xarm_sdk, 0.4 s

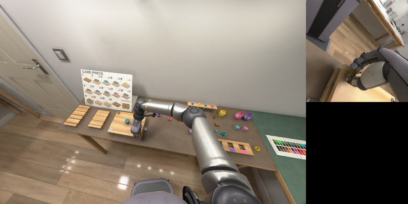R 418 61 867, 0 -1 -100, -88 48 -1, 15, tips 12 26 104, 20 54 105, 5 54 105, -8 33 56. Base. Head -5 49. Camera 130 -8 1495, 66 -6 -75, -9 -100 0
arm.set_servo_cartesian([418.5, 61.4, 867.2, -179.7, -0.3, -118.8])
arm.set_gripper_position(157)
arm.move_thumb(12.3, 26.2, 104.4)
arm.move_index(19.9, 53.6, 105.0)
arm.move_middle(5.3, 53.7, 105.5)
arm.move_ring(-8.1, 33.4, 55.5)
base.move(0.0, 0.0, 0.0)
head.move(-5.0, 48.7)

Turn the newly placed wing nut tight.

arm.set_servo_cartesian([416.5, 62.0, 868.2, -180.2, 0.1, -145.9])
arm.set_gripper_position(136)
arm.move_thumb(14.3, 27.4, 104.4)
arm.move_index(19.9, 53.5, 105.0)
arm.move_middle(5.1, 52.0, 104.5)
arm.move_ring(-8.1, 33.3, 55.5)
